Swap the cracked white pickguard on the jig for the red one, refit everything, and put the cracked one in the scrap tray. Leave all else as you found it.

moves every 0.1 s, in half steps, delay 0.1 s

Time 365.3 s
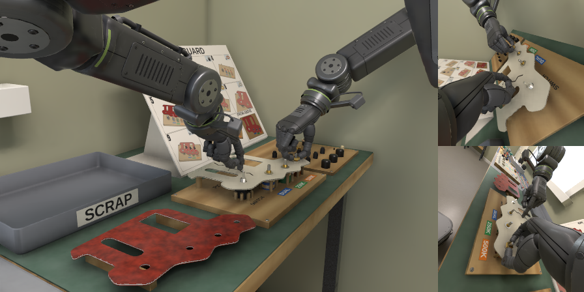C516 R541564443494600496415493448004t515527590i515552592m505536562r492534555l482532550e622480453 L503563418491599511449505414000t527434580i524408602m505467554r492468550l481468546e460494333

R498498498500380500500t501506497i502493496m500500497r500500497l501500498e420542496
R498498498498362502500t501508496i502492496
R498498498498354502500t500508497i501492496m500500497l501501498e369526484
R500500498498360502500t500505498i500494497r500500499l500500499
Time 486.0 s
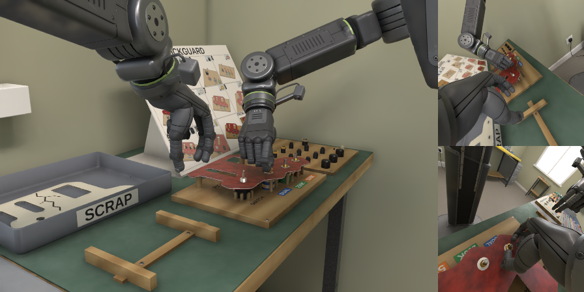C516 R525563423515599494479497402010t514523590i515555591m505536562r492534555l483533550e588491446 L492545382500600500449500414040t513487604i520434605m506435605r492466556l482467550e458480295

R502504498502446500500t500503500i500496500
R502500498502474500500t500503501i500496501
R502498500502530500500t500503500e519494512
R504498502500582500500t500500499i500499499l500501500
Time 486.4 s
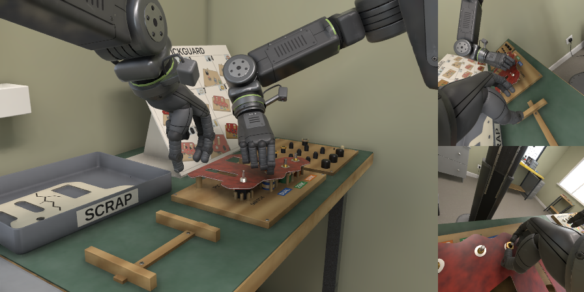C516 R525564423515599499509498400006t515526590i515552592m505536562r492533555l482532550e580491442 L492545382500600500449500414040t513487604i520434605m506435605r492466556l482467550e458480295

R504498502500620500500t500502498i500497498m500500499r500501498l500501499e600484547
R506496503498640500500t501505498i501495497m500500497r500500497l501500498
R506496503498648502500t501506498i501494497l501500498e612462542
R506498503498642502500t501504498i501496498r500500499l500500499
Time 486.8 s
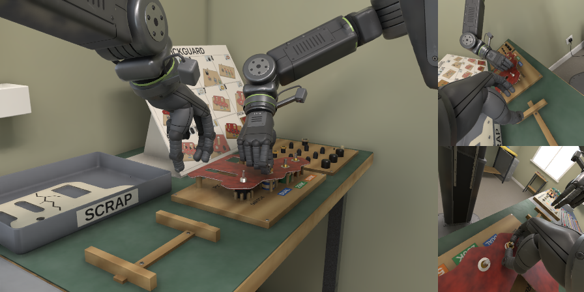C516 R525564424514599493461499408004t514527590i515550591m505536561r492534554l482533549e591489448 L492545382500600500449500414040t513487604i520434605m506435605r492466556l482467550e458480295

R504496502496606504500t500501500i500499500m500500501r500500501l500500501
R502496500496556504500t500499500i500501500m500500502
R500496496498484502500t500498500i500502500l500500501e496514498
R501496494500424500500t500498500i500502500
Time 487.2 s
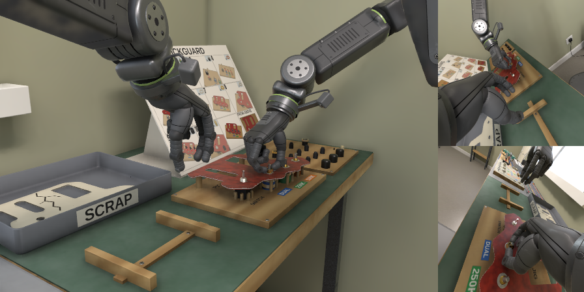C516 R525564424507599486417499445004t514527590i515550591m505536560r492534553l482533549e603482452 L492545382500600500449500414040t513487604i520434605m506435605r492466556l482467550e458480295

R499496494500382500500e424548474
R498496496498362502500
R500498496498354502500i499502500r500500501e376532451
R501498494498358500500t501502501i500498501m500500501l500500501e375516441
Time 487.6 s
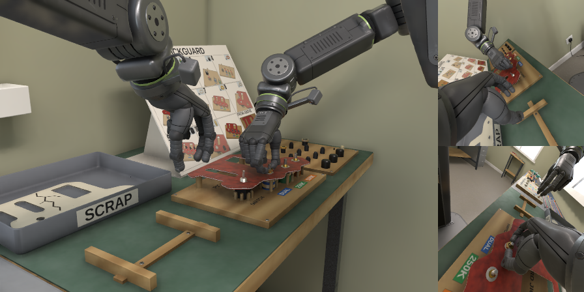C516 R525564424513599491448499414007t514525590i515552591m505536561r492534554l482533549e595488449 L492545382500600500449500414040t513487604i520434605m506435605r492466556l482467550e458480295

R503498494498394500500t501501500i500499500
R502496496498446500500t501504499i501496499m499500500l500500499
R504496500500518500500t500507497i501493497m500500497r500500498l500500498e509494507
R504496502500578500500t500509496i501492496l501500498
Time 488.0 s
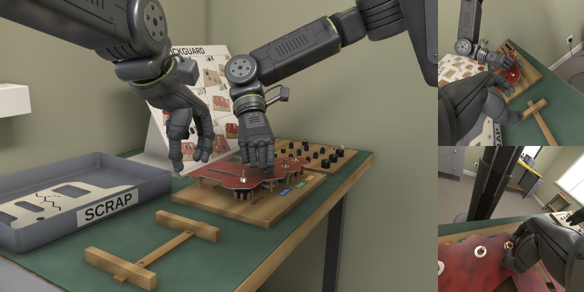C516 R525564423515599498507497400005t515526590i515552591m505536562r492534555l482533550e580490442 L492545382500600500449500414040t513487604i520434605m506435605r492466556l482467550e458480295

R504496502500618498500m500500497r500500497l501500498e598480546
R504496500500638500500t501509497i501493497m500500497l501500498
R504496500500646500500r500500498e608460541
R506498503498642502500t501507498i501494498l500500499e585444531
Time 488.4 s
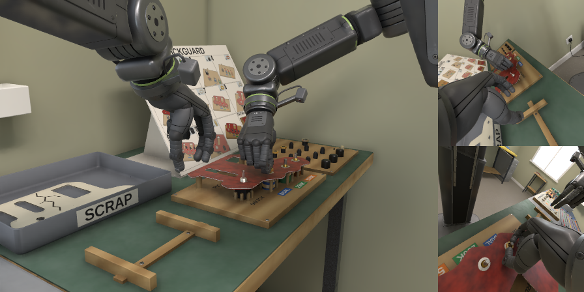C516 R525564424514599493461499408003t514528590i515550590m505536558r492534552l483533547e591488448 L492545382500600500448500414040t513487604i520434605m506435605r492466556l482467550e458480295

R504498500496606502500t500502499i500498499m500500501r500501500l500500501
R504498500496556504500t500499500i500501500r500500501
R502498496498484502500t501498500i500501500
R501496494500424502500t501498500i500502500m500500501e465544488
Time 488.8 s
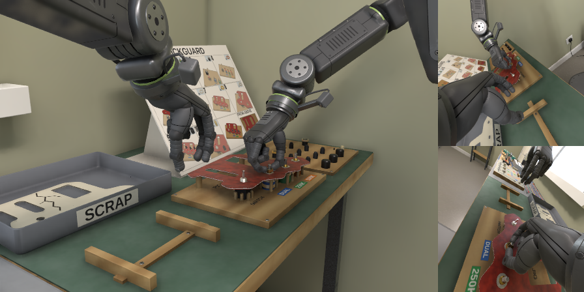C516 R525564424507599486415498447004t513527590i515550591m505536557r492534552l482533547e601480452 L492545382500600500449500414040t513487604i520434605m506435605r492466556l482467550e458479295

R501498494500382500500
R498498496500362502500
R500498496498354500500e381536449
R501498494498360500500t500503501i500498501m500500504r499500503l500500503
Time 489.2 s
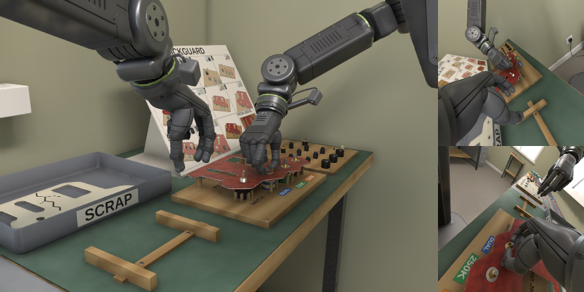C516 R525565424512599491449499414007t514525590i515552591m505536558r492533552l482533547e594487449 L492545382500600500449500414040t513487604i520434605m506435605r492466556l482467550e458480295

R502496496498396500500t500502500i500499500
R502496496498446500500t501505498i501495498m500500501r500501501l500500501
R502496500500516500500t501508496i501492496m500500497r500500498l500500498
R504496502500576500500t501508496m500500497l501500498e557490532
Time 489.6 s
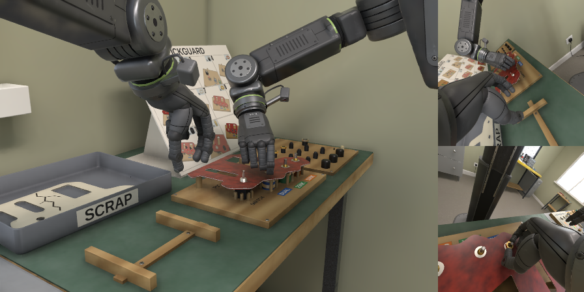C516 R525564423515599498507497400004t515527590i515551591m505536561r491534555l482533550e580490443 L492545382500600500449500414040t513487604i520434605m506435605r492466556l482467550e458480295

R504496502500618500500t501509496i501493497m500500497r500500498l501500498
R504496502500640500500m500500497r500500498l501500498
R506496503500648500500i501493497r500500498e608460541
R506498503498642500500t501507498i501494498
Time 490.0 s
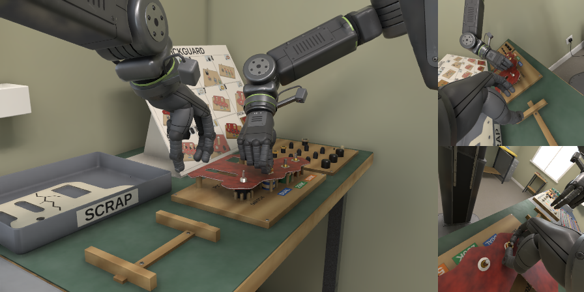C516 R525564424513599493461499408002t514528590i515550591m505536557r492534552l483533547e591488448 L492545382500600500448500414040t513487604i520434605m506435605r492466556l482467550e458480295

R506498501496606502500t500502499i500498499m500500501r500500501
R504498498496556504500t500499500i500500499l500500501
R500496496498484502500t500498500i500501500e496514498
R499496494500422502500t501498500i500502500m500500501
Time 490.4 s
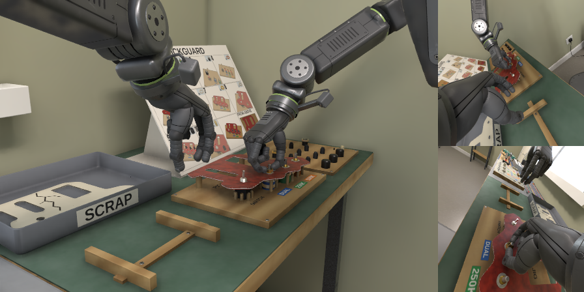C516 R525564424507599486415498447004t514527590i515551591m505536557r492533552l483533547e602481452 L492545382500600500449500414040t513487604i520434605m506435605r492466556l482467550e458480295

R499496494500380500500e424550474
R500498496498362502500t500499500
R500498496498356502500e378532451
R500498496498360500500t500503501i500498501m500500505r500500503l500500503
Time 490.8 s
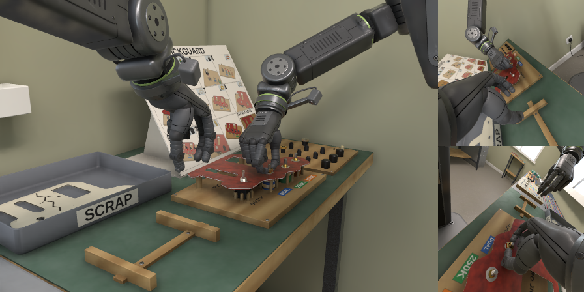C516 R525564424513599491449499414007t514525590i515552591m505536558r492533552l482533547e595488449 L492545382500600500449500414040t513487604i520434605m506435605r492466556l482467550e458480295

R503496494498396500500t501502500i500499500
R502496496500446500500t501505498i501496498m500501502r500501501l500500501
R504496500500516500500t501507496i501493496m500500498r500500498l500500498
R504498502500576500500i501494497l501500498e561492530
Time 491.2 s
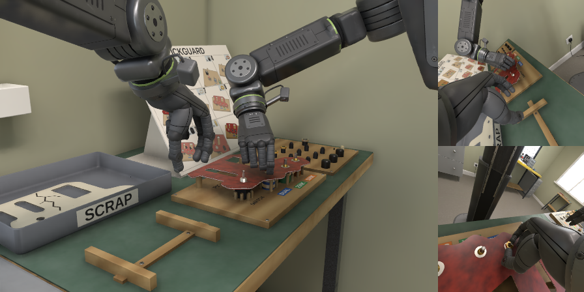C516 R525564423515599498507497400005t515527590i515552591m505536562r492534555l482533550e580490443 L492545382500600500449500414040t513487604i520434605m506435605r492466556l482467550e458480295

R504496502500618500500t501507497i501494498m500500497r500500498l501500498
R504496502500640498500t501508497i501493498m500500497r500500498l501500498e614472546
R506496503500648500500i501493497r500500498e610462542
R506498503498642500500t501506498i501495498e585444531
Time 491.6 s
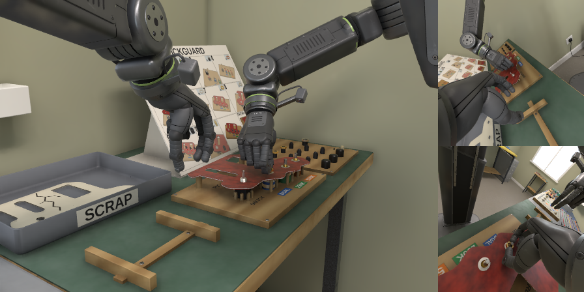C516 R525564424514599493461498408002t515528590i515550591m505536558r492534552l483533547e592489448 L492545382500600500449500414040t513487604i520434605m506435605r492466556l482467550e458480295

R504498500496606504500t500502499i500499499m500500501r500500501
R504498498496556504500t500499500i500501500l500500501
R502498496498484502500t500499500i500501500
R501496494500424500500t500498500i500502500e465546486
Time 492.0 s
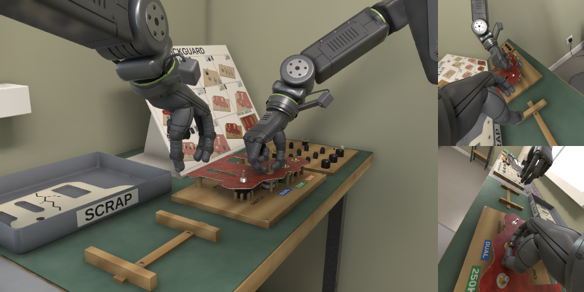C516 R525564424507599486415498447004t514527590i515551591m505536558r492533552l483533546e602481452 L492545382500600500449500414040t513487604i520434605m506435605r492466556l482467550e458479295

R499498494500382500500e428552474
R498498496498362502500
R500498496498354502500i500501500m500500501e378532451
R501496494498358500500t501503500i500498501m500500504r500500503l500500503e375516443
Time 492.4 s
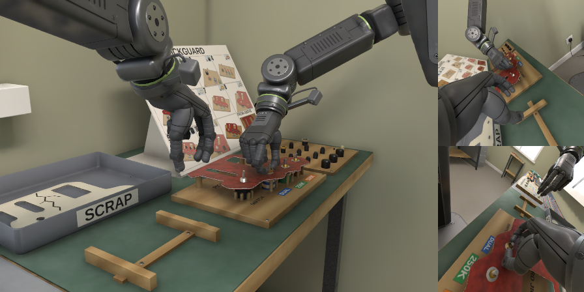C516 R525565424513599491449499414007t514525590i515553591m505536558r492533552l483533547e595488449 L492545382500600500449500414040t513487604i520434605m506435605r492466556l482467550e458480295

R502496496498396500500t501502499i500499500
R502496498500446500500t501505498i501495498m500500501r499501501l500501501
R502496500500518500500t501508496i501493496m500500497r500500498l500500498e510494505
R504496502502576500500t501507497i501494497m500500497
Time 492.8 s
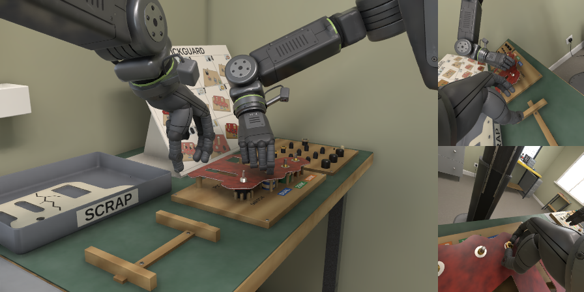C516 R525564423515599498507497400004t515527590i515551591m505536562r492534555l482533550e580490443 L492545382500600500449500414040t513487604i520434605m506435605r492466556l482467550e458480295

R504496502500618500500t501507497m500500497r500500498l501500498e596480546
R504496500500638500500t500508497i501494497m500500497r500500498l501501498
R504496500498648500500i501493497r500500498e608460541
R506498503498642500500t501506498i501495498l500500499
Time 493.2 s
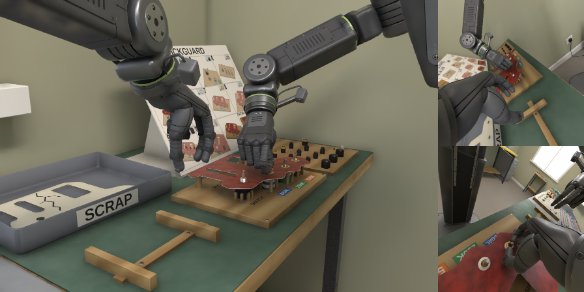C516 R525565424513599493461499408003t515528590i515550590m505536557r492534552l483533547e591488448 L492545382500600500449500414040t513487604i520434605m506435605r492466556l482467550e458480295

R504498502496606502500t501502499i501499499m500500501r500500501l500499500e552452518
R504498500t501499500i500501500l500499501 Le500502504
R502498498498528504500t501498500i500501500l500500501
Rt500498500i499502500m500500501
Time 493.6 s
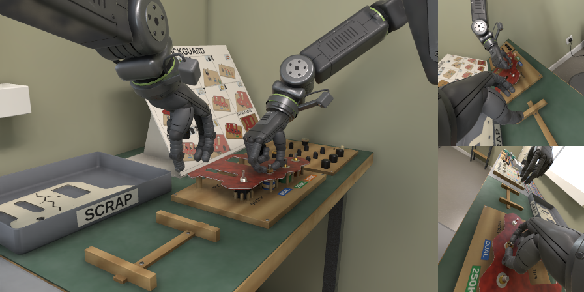C516 R525564424507599486415498447004t514527590i516551591m505536557r492533552l482533546e601480452 L492545382500600500449500414040t513487604i520434605m506435605r492466556l482467550e458479295

Rt500497501i499503500
Rt500497501
Rt500498500i500502500
Ri500502500m500500502r500500501l500500501
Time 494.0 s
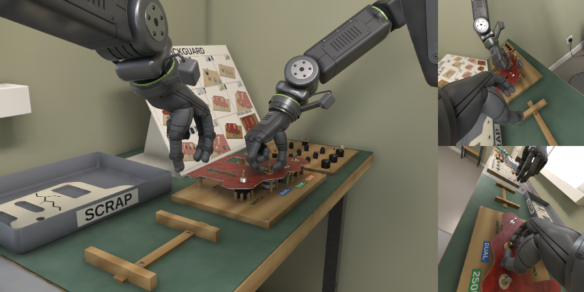C516 R525564424505599485413497451008t514524591i515554591m505536558r492533552l482533547e602480452 L492545382500600500449500414040t513487604i520434605m506435605r492466556l482467550e458480295

R502500500500492500500t500501500i500500501m500500503r500500502
R502498496500456500500m500500503l500500501e486530495
R503496494500414500500r500500502l500500501
R501496494500378500500m500501502l500500501e428552474
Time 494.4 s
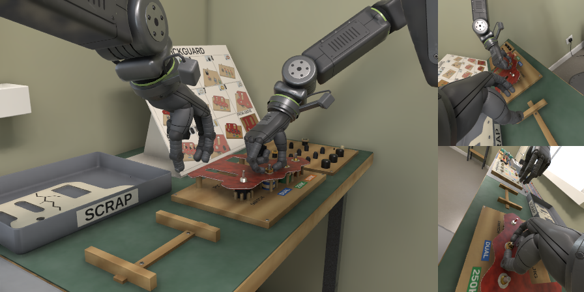C516 R525565424507599486418498443009t514524591i515555592m505536561r492533554l482533548e602481452 L492545382500600500449500414040t513487604i520434605m506435605r492466556l482467550e458480295

R501498494498360500500l500500501
R500498496498354500500l500500501e381534449
R501498494498360500500t500502500i500497500
R503496494498396500500t500501500i500499500
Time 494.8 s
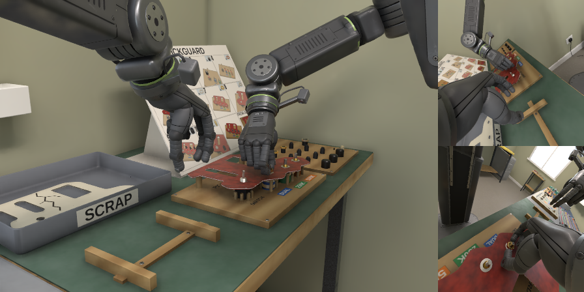C516 R525565424514599494476498403009t515524591i515554592m505537562r492533555l482533549e590488448 L492545382500600500449500414040t513487604i520434605m506435605r492466556l482467550e458480295

R502496496500446500500t500504498i500496498m500500499r500500499
R504498500500518500500t500504500i500497500m500499500r499500500e507496507
R504498502502578500500t500502499i500497499
R504498502500620500500t501504498i501495498m500500498r500501498l501500498
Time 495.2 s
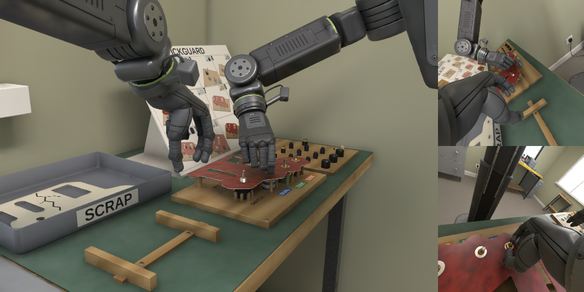C516 R525564423515599498501497400004t514527590i515551591m506536562r492533555l482533550e581490443 L492545382500600500449500414040t513487604i520434605m506435605r492466556l482467550e458480295

R504496502500640500500t501507496i501492496m500500497r500500497e612474548
R506496503498646500500
R506498503498642502500t501506498i501494498r500500499l500500499
R506498503496606502500t500502499i500498499m500500501r500500501l500500501
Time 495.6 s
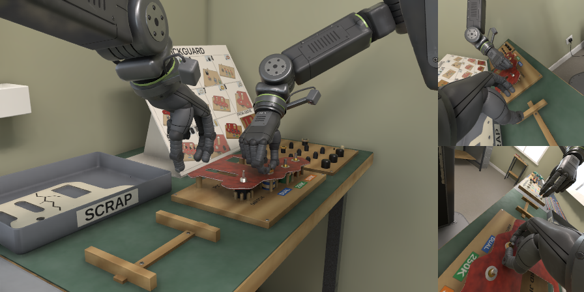C516 R525565424512599491444499417003t514528589i515550590m506536560r492533552l482533548e595486450 L492545382500600500449500414040t513487604i520434605m506435605r492466556l482467550e458480295

R504496500496556504500t500499500i500501500e525470509
R502496498498484502500t500498500i500502500
R500496496500424502500t500498501
R499498494500382500500e432554473
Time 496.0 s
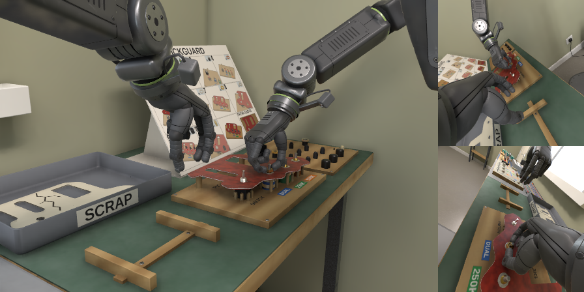C516 R525564424508599486419498442005t514526590i515552591m506536561r492533553l482533549e602481452 L492545382500600500449500414040t513487604i520434605m506435605r492466556l482467550e458481295

R499498494498362502500t500499500
R501498494498354502500e383532450
R503498494498360500500t501503500i500498500m500500502r500500502l500500502
R503498494498396500500t501502500l500500501
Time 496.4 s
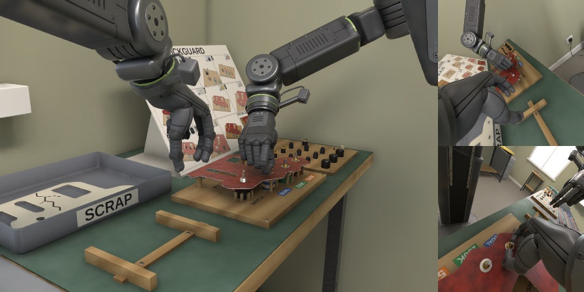C516 R525565424514599494476498403006t514525590i515552591m506536561r492533554l482533549e590489448 L492545382500600500449500414040t513487604i520434605m506435605r492466556l482467550e458480295

R502498496500446500500t501506498i501495498m500500499r500501499l500500499
R502498498500518500500t501509496i502492496m500500497r500500497e505498507
R502498502502578500500i501493496l501500498
R504496502500618498500t501509497i501493497m500500497r500500498l501501498
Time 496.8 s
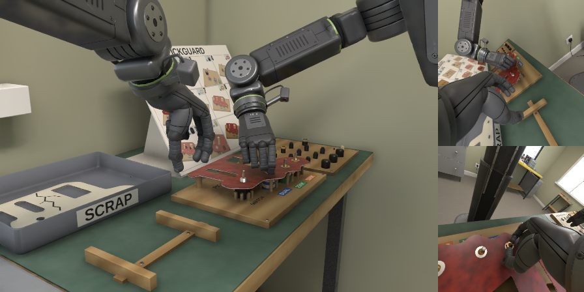C516 R525565423515599498506497400003t515527590i516550591m506536560r492534553l482533548e581490443 L492545382500600500449500414040t513487604i520434605m506435605r492466556l482467550e458480295

R506496503500638500500m500500497r500500498e614474548
R506496503498646500500r500500498l500500498
R506498503498642502500t501507497i501494497l500500499e585442531
R504498502496606502500t500502499i500498499m500500501r500500501
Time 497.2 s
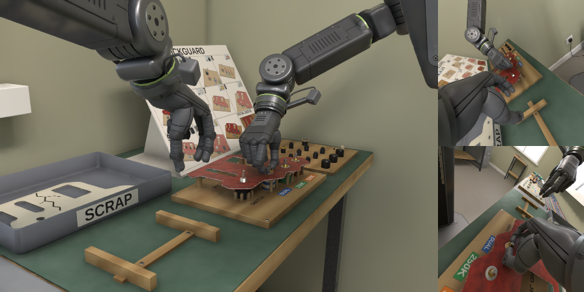C516 R525565424511599490436499423002t515528590i516550591m506536557r492534551l482534546e596487450 L492545382500600500449500414040t513487604i520434605m506435605r492466556l482467550e458480295

R504498500498556504500t500499500i500501500l500500501
R502496498498484502500t500498500
R500496496500422500500t500498500i500502500e467546487
R500498496500380500500t500498500
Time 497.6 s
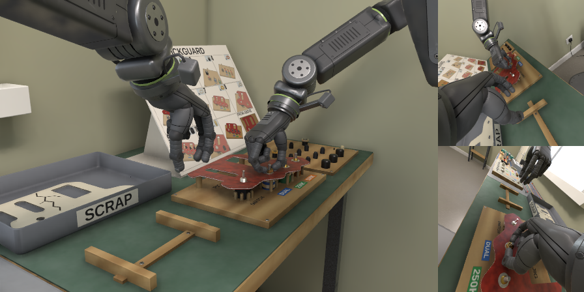C516 R525564424507599486416498446005t514527590i516552591m506536558r492534552l482534547e602481452 L492545382500600500449500414040t513487604i520434605m506435605r492466556l482467550e458480295

R498498496498360502500e397546461
R501498494498354502500
R501498492498360502500t500502500i499500500m500500505r500500504l500499503e375514445
R503498494498396500500t501502500i500499500e404504452
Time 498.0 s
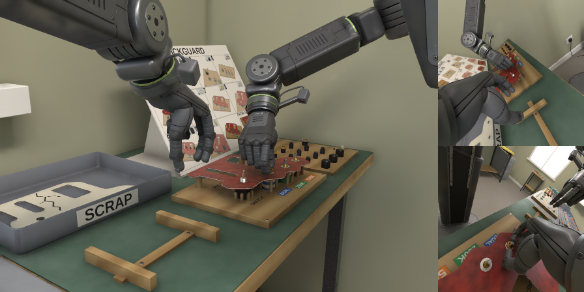C516 R525565424514599493467498406007t514525590i515553591m506536558r492534552l482534547e590489448 L492545382500600500449500414040t513487604i520434605m506435605r492466556l482467550e458480295

R502496496500446500500t501505499i500496499m500500502r500501501l500500501
R502496500500518498500t501508497i501493497m500500498r500500498l501501498
R502496502502578498500e563490531
R504496504500618500500i501494497m500500497r500500498l501500498e600482547
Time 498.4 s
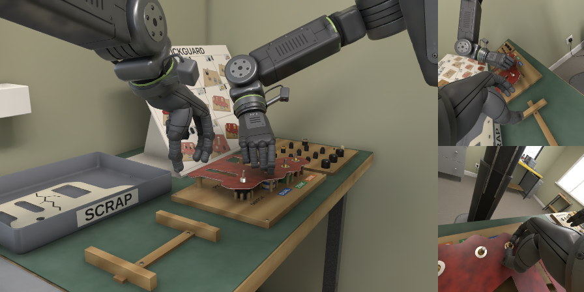C516 R525564423515599498506497400003t515527590i515551591m506536561r492534554l482533548e580489443 L492545382500600500449500414040t513487604i520434605m506435605r492466556l482467550e458480295

R506496503500638500500t501507497i501493497m500500497r500500498l500500498
R506496503498646500500t501508497r500500498e610460542
R506498503498642502500t501506498i501495498
R504496502498606502500t500502499i500498499m500500501r500500501l500500501
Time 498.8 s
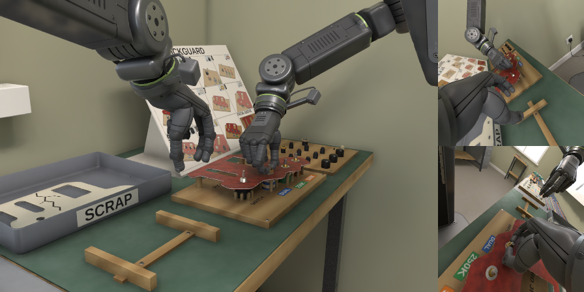C516 R525565424512599490436499423002t515529590i515550591m506536557r492534551l482534546e595486450 L492545382500600500449500414040t513487604i520434605m506435605r492466556l482467550e458480295

R504498500498556504500t500499500i500501500
R502496496498484502500t500498500i500501500e498514498
R501496494498424502500t500498500i500502500
R499496494500382500500e430554475
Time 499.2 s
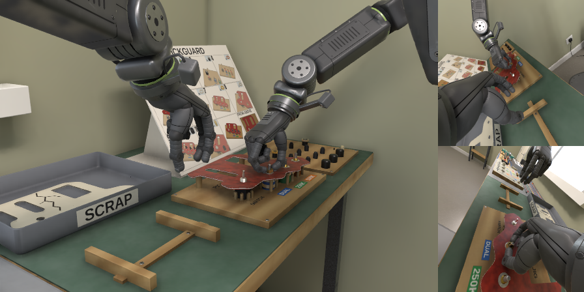C516 R525564424508599487418498442005t514527590i515552591m506536558r492534552l482534547e602481452 L492545382500600500449500414040t513487604i520434605m506435605r492466556l482467550e458480295

R499498494498362502500e397546463
R501498494498354502500t500499500i500501500m500500502r500500501l500500501
R501498494498358500500t500503501i500498501m499500504r500500503l500499503
R503496494498396500500t500503500i500499500
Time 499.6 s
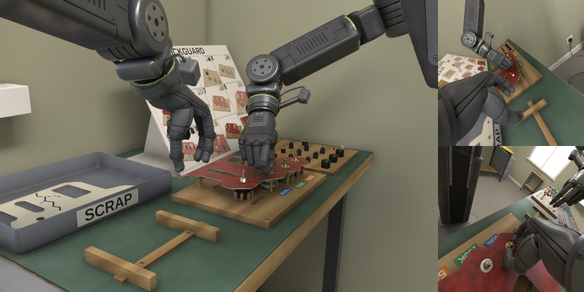C516 R525565424514599494476498403007t514525590i515554591m506536559r492533553l482533547e590488448 L492545382500600500449500414040t513487604i520434605m506435605r492466556l482467550e458480295

R502496496498446498500t501506498i501495498m500501500r500501500l500500501
R502496500500518498500t501509496i501492496m500500497r500500497l501500498e510496503
R502498502502576500500t501509495
R504496502502618500500m500500497r500500498l501500498e596478546
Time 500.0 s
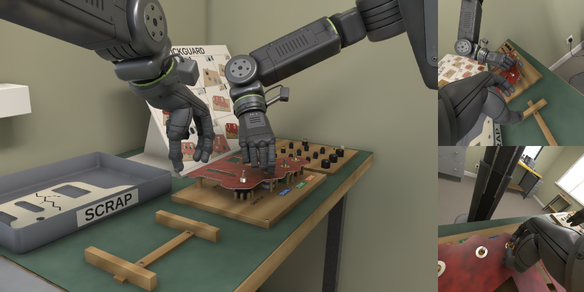C516 R525564423516599497501497400003t515528590i515551591m505536560r492534553l482533548e581490443 L492545382500600500449500414040t513487604i520434605m506435605r492466556l482467550e458480295

R506496503500638500500i502492496m500500497r500500498l500500498
R506498503498648500500t501508497r500500498e610460542
R504498502498644502500t501506498i501494498
R504496502498606502500t500502499i499498499m500500501r500500501
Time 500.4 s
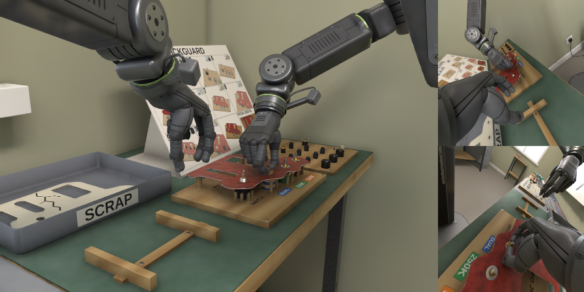C516 R525565424512599490436499423002t515529590i516551591m505536556r492534551l482533546e596487450 L492545382500600500449500414040t513487604i520434605m506435605r492466556l482467550e458480295

R504496500498556504500t500499500i499501500l500500501
R500496498498482502500i500502500e496516498
R500496496498422502500t500499500i500502500
R499496494498380500500e428552474
